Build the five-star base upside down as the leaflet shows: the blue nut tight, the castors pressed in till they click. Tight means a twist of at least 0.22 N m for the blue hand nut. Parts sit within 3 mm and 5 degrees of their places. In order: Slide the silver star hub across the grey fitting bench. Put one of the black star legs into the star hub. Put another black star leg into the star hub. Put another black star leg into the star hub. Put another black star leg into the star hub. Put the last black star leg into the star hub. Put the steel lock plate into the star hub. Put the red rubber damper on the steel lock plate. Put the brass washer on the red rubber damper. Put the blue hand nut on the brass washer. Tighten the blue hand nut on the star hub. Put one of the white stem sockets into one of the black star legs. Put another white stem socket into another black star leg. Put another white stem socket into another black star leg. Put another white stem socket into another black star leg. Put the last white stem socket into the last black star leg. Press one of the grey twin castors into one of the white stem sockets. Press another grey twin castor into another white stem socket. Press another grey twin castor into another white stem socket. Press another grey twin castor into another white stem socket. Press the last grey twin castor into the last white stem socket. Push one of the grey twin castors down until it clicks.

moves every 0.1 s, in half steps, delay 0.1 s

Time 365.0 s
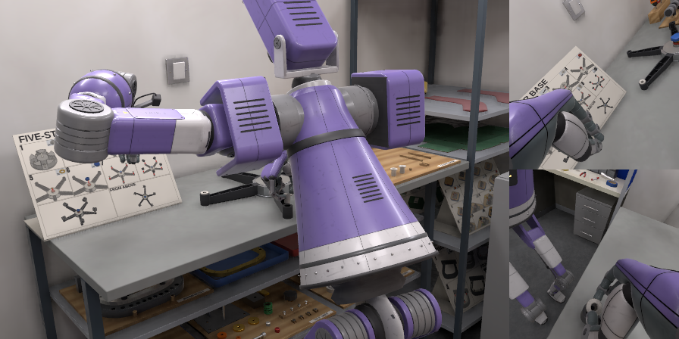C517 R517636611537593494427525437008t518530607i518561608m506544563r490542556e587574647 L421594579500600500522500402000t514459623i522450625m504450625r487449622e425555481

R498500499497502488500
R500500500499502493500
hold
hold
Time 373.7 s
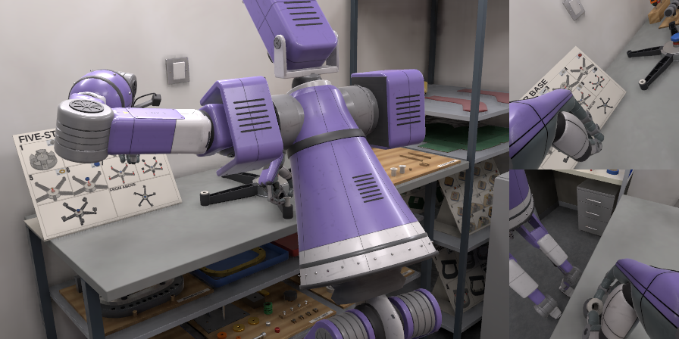C517 R517639611547588492429533438008t517531606i518562608m506545562r489543556e581575648 L421594580500600500522500402000t514459623i522450625m504450625r487449622e425555481

R499504497
R500500496
hold
R500502500
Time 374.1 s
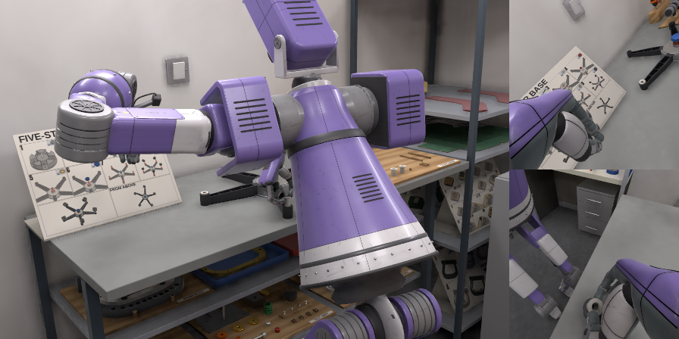C517 R517639611547588492429533438008t517530606i518562608m506545562r489543556e581575648 L421594580500600500522500402000t514459623i522450625m504450625r487449622e425555481

hold
R500504500
hold
R499502497
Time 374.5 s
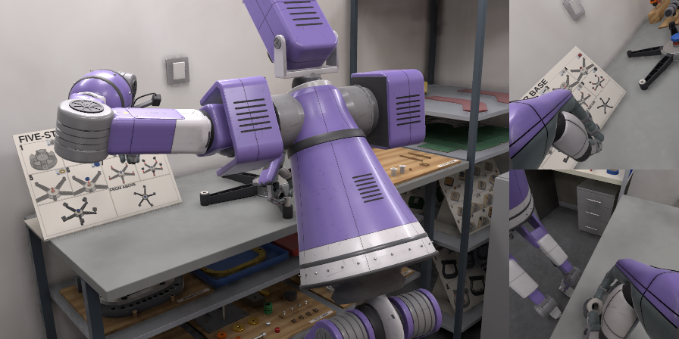C517 R517639611547588492429533438008t517530606i518562608m506545562r489543556e581575648 L421594579500600500522500402000t514459623i522450625m504450625r487449622e425555481

R499500497
R498500499
R500502500
R500504500
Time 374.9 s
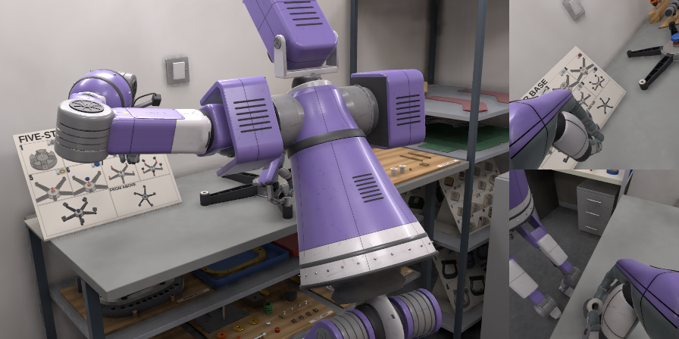C517 R517639611547588492429533438008t517531606i518562608m506545562r489543556e581575648 L421594580500600500522500402000t514459623i522450625m504450625r487449622e425555481

R500504500
hold
R499502497
R499500497
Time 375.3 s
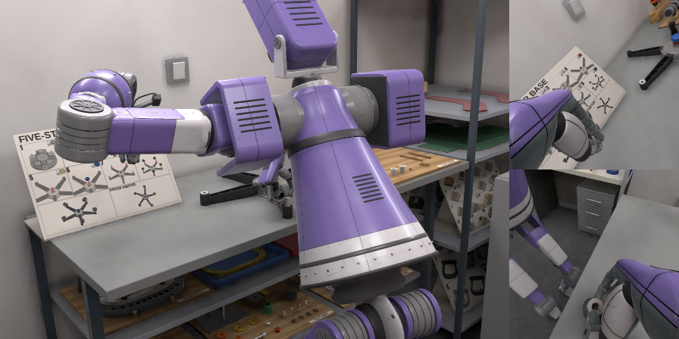C517 R517639611547588492429533438008t517531606i518562608m506545562r489543556e581575648 L421594580500600500522500402000t514459623i522450625m504450625r487449622e425555481

R498500499
R500502500t499502498i501495498
hold
R500504500
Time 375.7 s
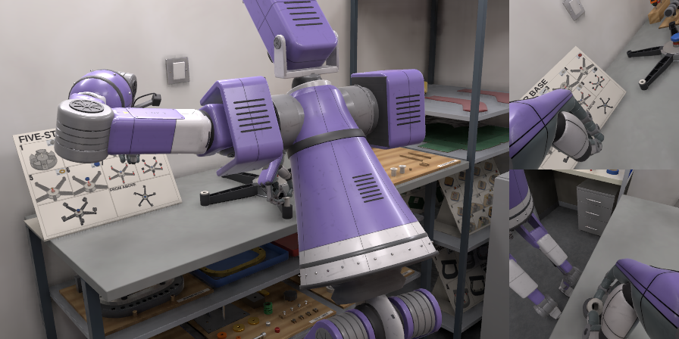C517 R517639611547588492429533438008t517531606i518562608m506545562r489543556e581575648 L421594580500600500522500402000t514459623i522450625m504450625r487449622e425555481

hold
R499500497
R498498499
R500500500
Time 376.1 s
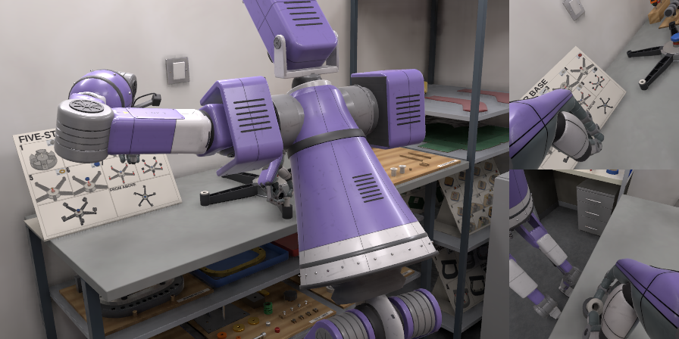C517 R517639611547588492429533438008t517530606i518562608m506545562r489543556e580575648 L421594580500600500522500402000t514459623i522450625m504450625r487449622e425555481

R499502502
R500504500
R500504500
R500504500
